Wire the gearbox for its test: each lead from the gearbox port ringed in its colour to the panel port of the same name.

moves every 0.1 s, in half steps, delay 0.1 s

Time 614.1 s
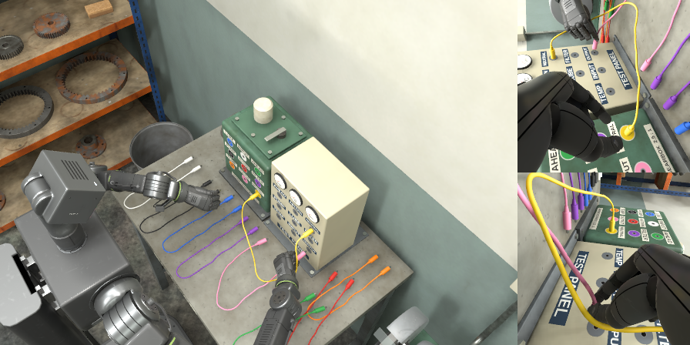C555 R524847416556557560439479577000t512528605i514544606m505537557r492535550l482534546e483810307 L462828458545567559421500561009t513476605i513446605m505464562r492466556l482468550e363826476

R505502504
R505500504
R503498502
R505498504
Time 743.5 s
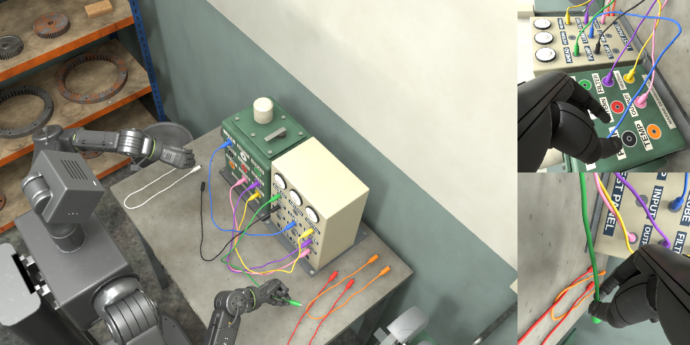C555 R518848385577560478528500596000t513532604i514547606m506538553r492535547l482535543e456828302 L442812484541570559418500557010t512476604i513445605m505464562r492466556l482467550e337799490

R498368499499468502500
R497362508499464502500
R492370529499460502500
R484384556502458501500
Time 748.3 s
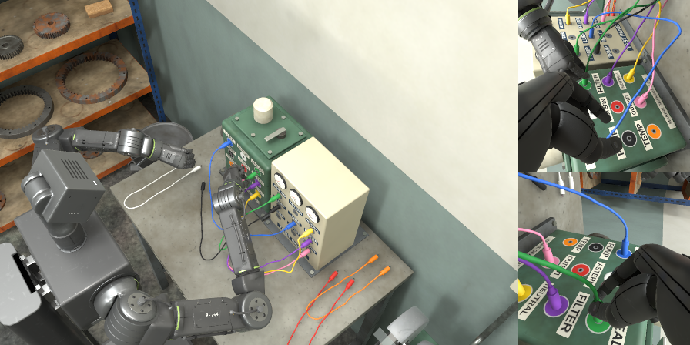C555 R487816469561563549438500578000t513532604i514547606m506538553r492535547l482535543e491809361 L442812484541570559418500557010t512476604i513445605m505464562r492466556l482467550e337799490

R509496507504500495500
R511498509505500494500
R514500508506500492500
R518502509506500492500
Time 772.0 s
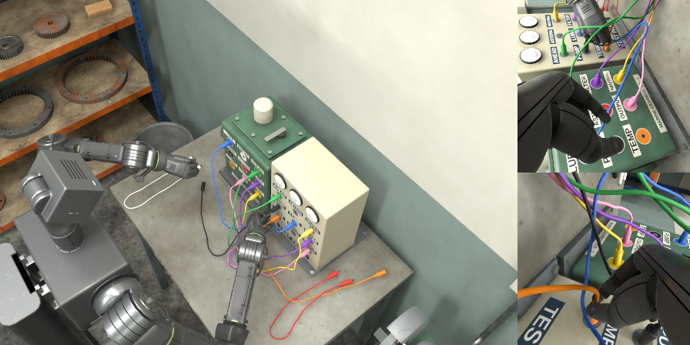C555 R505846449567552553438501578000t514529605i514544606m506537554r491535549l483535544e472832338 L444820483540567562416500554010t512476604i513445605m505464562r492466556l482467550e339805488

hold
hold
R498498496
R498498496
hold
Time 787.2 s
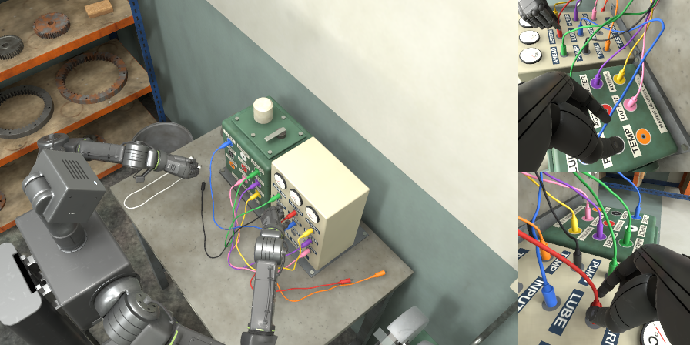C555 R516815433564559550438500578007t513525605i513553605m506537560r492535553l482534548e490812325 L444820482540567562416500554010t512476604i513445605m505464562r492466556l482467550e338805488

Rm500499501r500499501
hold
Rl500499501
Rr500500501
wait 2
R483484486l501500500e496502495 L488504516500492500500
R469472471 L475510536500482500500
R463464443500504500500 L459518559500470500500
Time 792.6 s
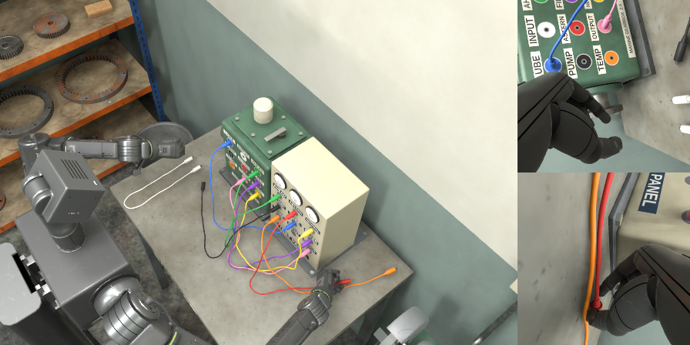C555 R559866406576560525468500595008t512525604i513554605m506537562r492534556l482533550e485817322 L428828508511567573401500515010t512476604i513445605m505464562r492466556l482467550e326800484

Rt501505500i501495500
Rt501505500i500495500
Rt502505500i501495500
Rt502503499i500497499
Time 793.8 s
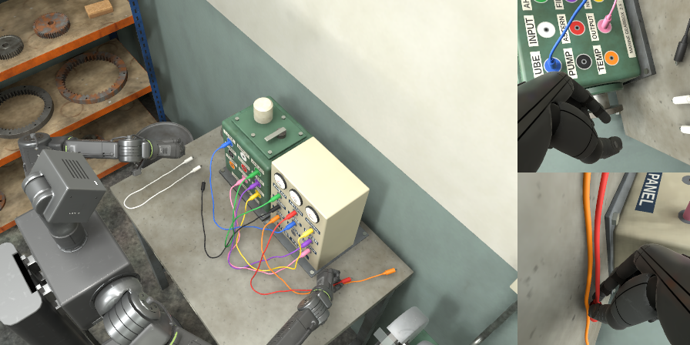C555 R559864406576560525468500595000t511530604i514545605m506537557r492534552l483533547e485817321 L428828508511567573401500515010t512476604i513445605m505464562r492466556l482467550e326800484

R461436488
R463446489m500500501r500501500
R475464493t501507498i501493498
Rt501508497i501492497m500501500
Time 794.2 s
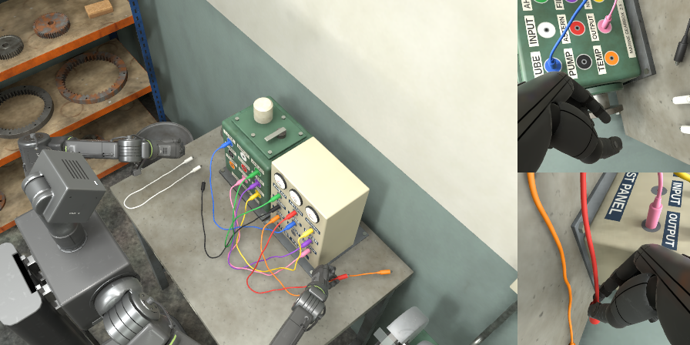C555 R554854405576560525469500595000t512530605i514546606m506537556r492535550l482534545e485813314 L428828508511567573401500515010t512476604i513445605m505464562r492466556l482467550e326800484

Rt501506498i501494498
Rl500500501
Rm500500501
R497498498
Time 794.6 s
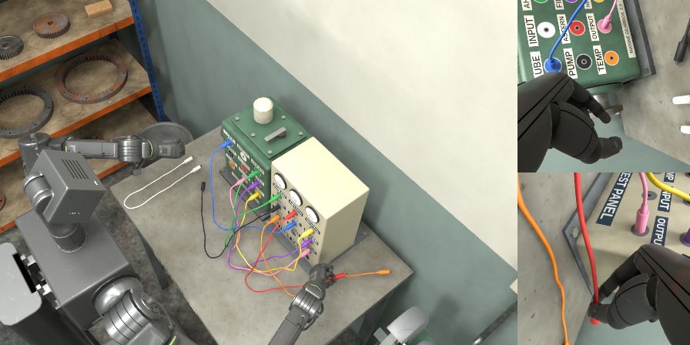C555 R552852404576560525468500595000t512530605i514546606m506537556r492535551l482534546e484813313 L428828508511567573401500515010t512476604i513445605m505464562r492466556l482467550e326800484

hold
hold
R489476491
R476452482
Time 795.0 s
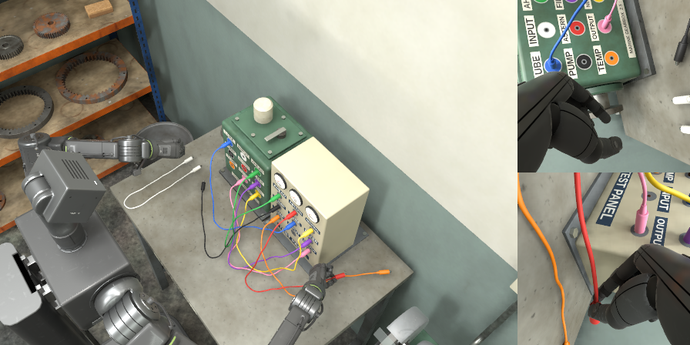C555 R552852404576560525468500595000t512530605i514546606m506537557r492535551l482534546e484813313 L428828508511567573401500515010t512476604i513445605m505464562r492466556l482467550e326800484

R461418469
R449394461
R442378455
R440372453t502508498i501493498m500500499
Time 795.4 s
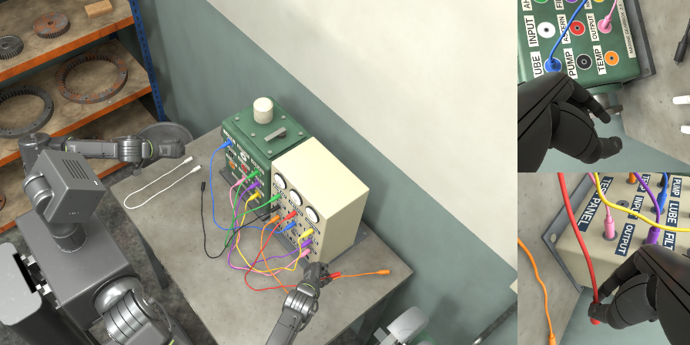C555 R546839399576560525469500595000t512530605i514546606m506537557r492535551l482534546e483808305 L428828508511567573401500515010t512476604i513445605m505464562r492466556l482467550e326800484

R437370454i501492497r500500499l500500499
R435372460t502509498m500500498e495400435
R422378480499496502500t502510497i502490496r499500498l500500498e497412452
R409390506499494502500t501510497m500500498
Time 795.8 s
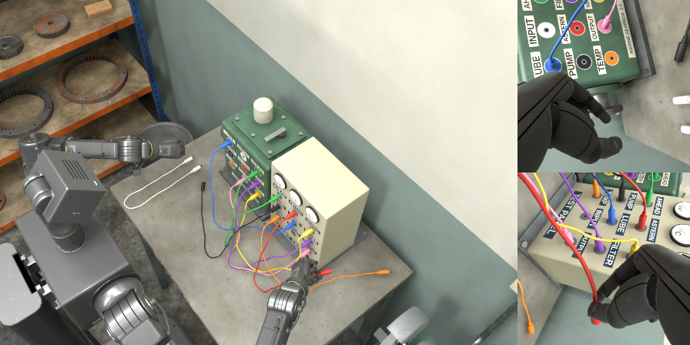C555 R536818392576560525469500595000t512530605i514546606m506537556r492535550l482534545e482794293 L428828508511567573401500515010t512476604i513445605m505464562r492466556l482467550e326800484

R402418541499492502500r500501498l500501499
R401446572500490500500
R402472596502488501500
R404486610500488500500
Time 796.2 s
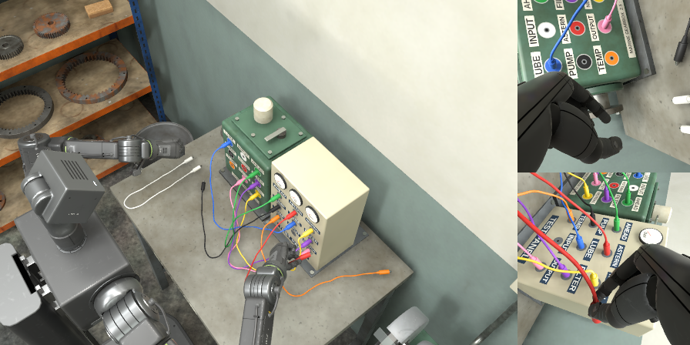C555 R521806399574561528465501594000t512530605i514545606m506537554r492536548l482535544e484791293 L428828508511567573401500515010t512476604i513445605m505464562r492466556l482467550e326800484

R405492616500488500500t502508498i501493498
R405494616500488500500t501506498i500494498m500500501r500499501l501499501
R405494616500488500500m500500502r500499502
R403496615502486501500l501499502e521530643
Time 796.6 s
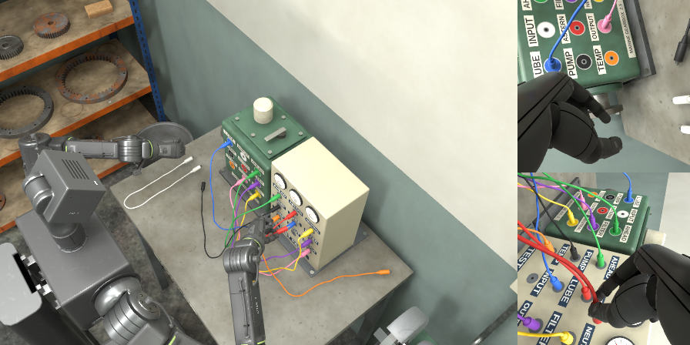C555 R506805418572561532459501591000t512530605i514546606m506537555r492535548l482534544e489807314 L428828508511567573401500515010t512476604i513445605m505464562r492466556l482467550e326800484

R405496616502486501500e528498633
R406498614500488503500e530474627
R407498613499488502500t502508498i501493498e524466628
R407498613500488500500e512466631
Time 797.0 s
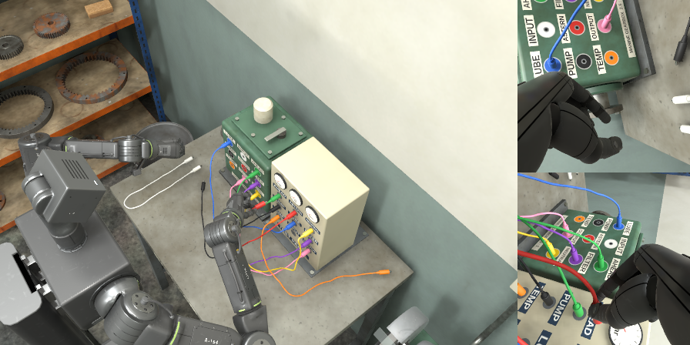C555 R491804438570562537453500588000t511530605i514546606m506537556r492535550l482534546e494810337 L428828508511567573401500515010t512476604i513445605m505464562r492466556l482467550e326800484

R407498613500486500500t502509497i502491497l500500499e500468630
R407500613502486501500t502510497i502490496m500500499r500500499l500501499e490468627
R407500613500486503500m500500498r500501498e476474626
R409500614500488503500l500501499e463480623
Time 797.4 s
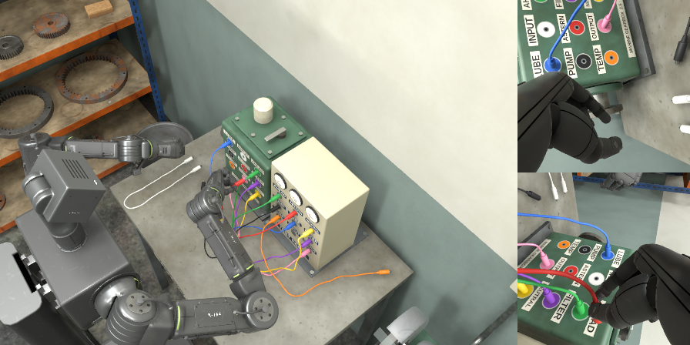C555 R476804458567562541447501585000t512530605i514545606m506537556r492535549l482534545e495804359 L428828508511567573401500515010t512476604i513445605m505464562r492466556l482467550e326800484

R409498614500488503500l500500499e463462619
R413504612500488503500e468444607
R441530599502488501500e473458578
R476560583502488501500
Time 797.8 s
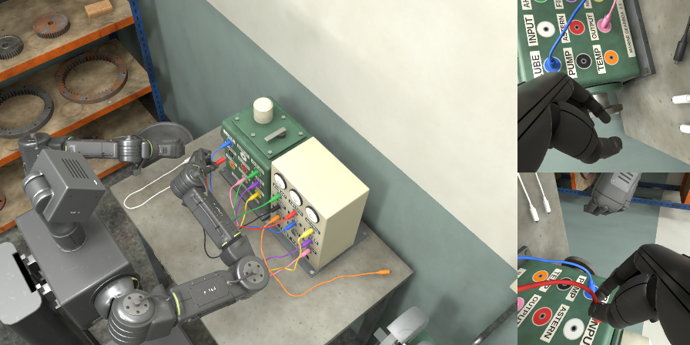C555 R461805477564562545442501581000t512530605i514545606m506537554r492536548l482535544e489798379 L428828508511567573401500515010t512476604i513445605m505464562r492466556l482467550e326800484

R509586553
R529596528500494503500
R539592508
R544580496
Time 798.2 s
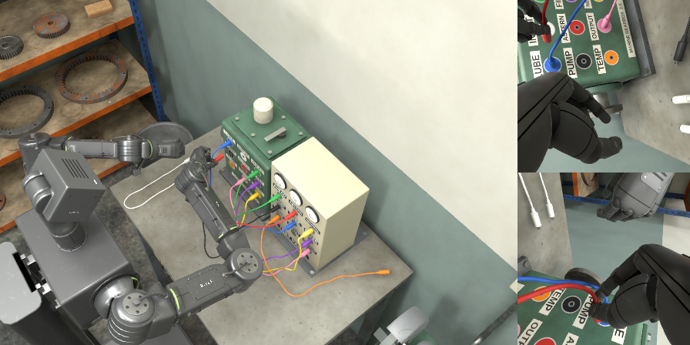C555 R461818486562562548438501579000t511530605i514545606m506537554r492536548l482535544e486799384 L428828508511567573401500515010t512476604i513445605m505464562r492466556l482467550e326801484

R543562490t502509497i501492497m500500499
R543546488502500501500t501506498i500494498m499500500
R531528489m500500502r500499501l500500501
R516514492r500499502
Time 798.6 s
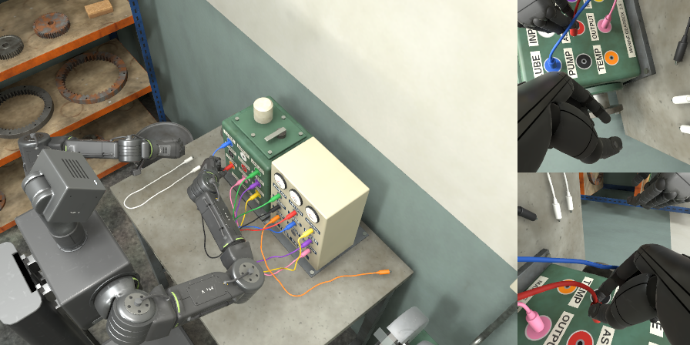C555 R468828485561563548438500578000t511530605i514546606m505537554r492536548l482535544e487803379 L428828508511567573401500515010t512476604i513445605m505464562r492466556l482467550e326800484

Rl500499502
hold
hold
hold
hold
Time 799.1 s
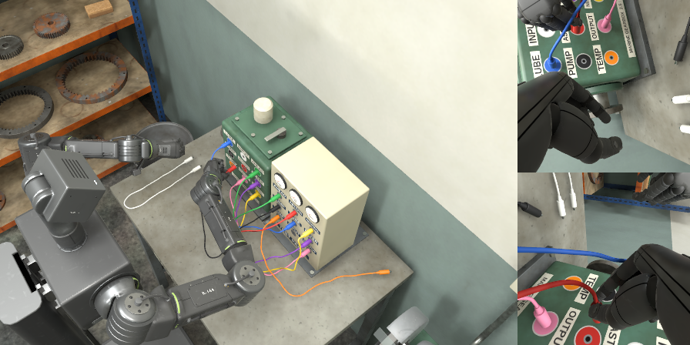C555 R469829485561563548438500578000t511530605i514546606m506537556r492535550l482534546e487804378 L428828508511567573401500515010t512476604i513445605m505464562r492466556l482467550e326800484

hold
R502498494
hold
Rm500499501r500500501
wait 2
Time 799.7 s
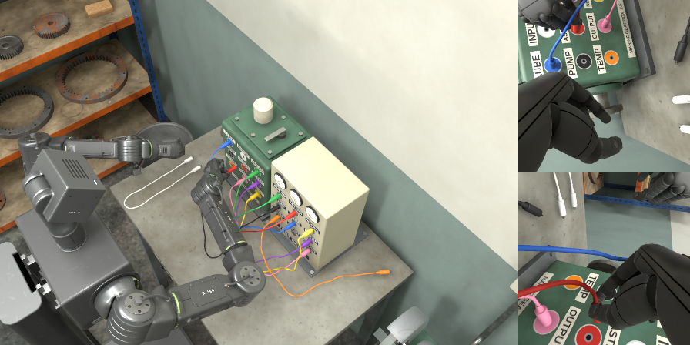C555 R470829485561563548438500578000t511530605i514546606m506537557r492535551l482534546e487804378 L428828508511567573401500515010t512476604i513445605m505464562r492466556l482467550e326800484

R512502491
R523506487
R526508482
R522506484
R513504490
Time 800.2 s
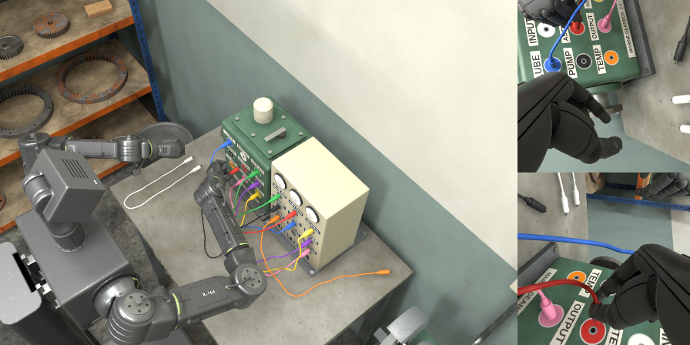C555 R472830483561563548438500578000t511530605i514546606m506536557r492535551l482534546e488804376 L428828508511567573401500515010t512476604i513445605m505464562r492466556l482467550e326800484

R508502496
R506500499
R504498501
R506498502
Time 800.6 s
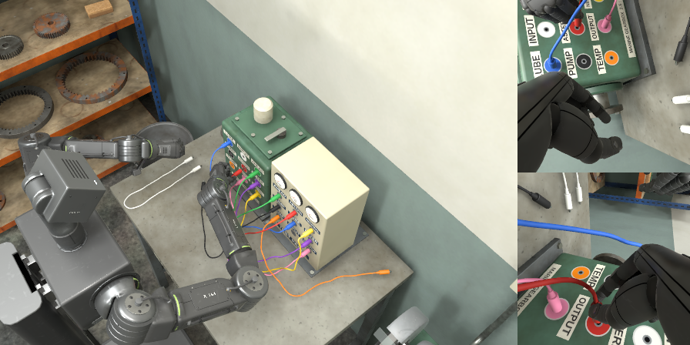C555 R474831483561563548438500578000t511530605i514546606m506536557r492535551l482534546e489804374 L428828508511567573401500515010t512476604i513445605m505464562r492466556l482467550e326800484

R506498502
R506498502
R506498505
R507498508502500497500
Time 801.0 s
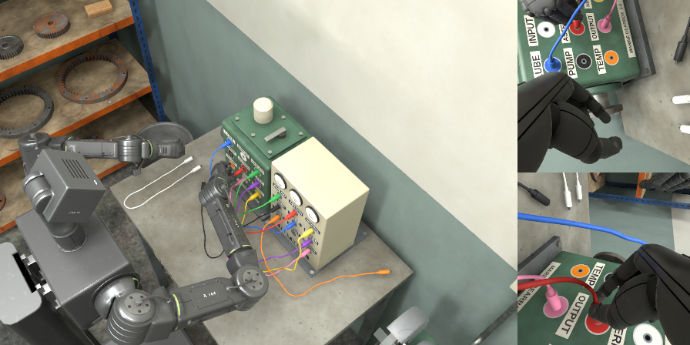C555 R475831483561563548438500578000t511530605i514546606m506536557r492535551l482534546e489804375 L428828508511567573401500515010t512476604i513445605m505464562r492466556l482467550e326800484

R507498511506500492500
R511500511509500489500t501508498
R515500509509500489500t500509498i501493498r500500499
R521502509509500489500t499510497i501492497m500501499l501501499
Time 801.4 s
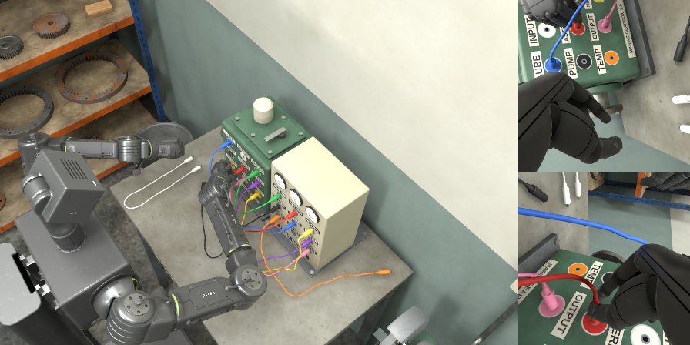C555 R476831485563560550438500578000t513530605i514545606m506536557r492535551l482534546e488804376 L428828508511567573401500515010t512476604i513445605m505464562r492466556l482467550e326800484

R524502508507500491500i501490497m500501498r499501498
R524504508t498510497i502490496l500501498
Rt500510497m500500498r500501498
hold
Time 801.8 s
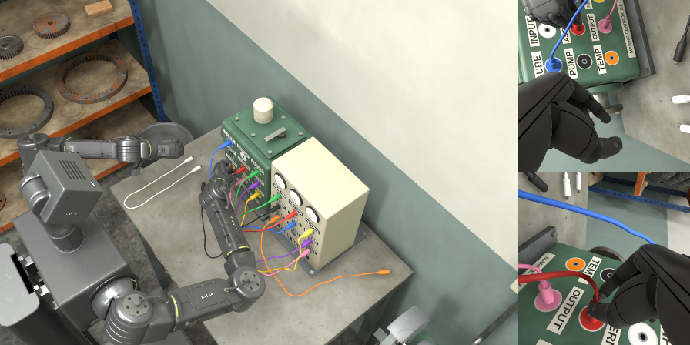C555 R477831486565555552437500578000t514530605i514546606m506537555r491535549l482535545e488806375 L427828508511567573401500515010t512476604i513445605m505464562r492466556l482467550e326801484

hold
R510502500
R504500498
R498500493
